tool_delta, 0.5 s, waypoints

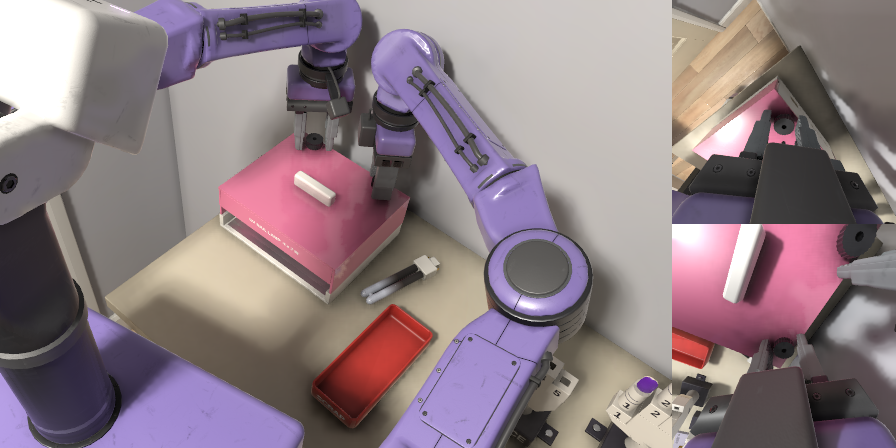R 139 643 648, 0 100 0, -1 0 100, 37. L 36 643 729, 0 100 0, 100 0 8, 37. Base. Camera 749, 8 75 65, 99 -11 0

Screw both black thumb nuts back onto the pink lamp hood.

R500500500500500573480 L500500499500500572480 B500500500
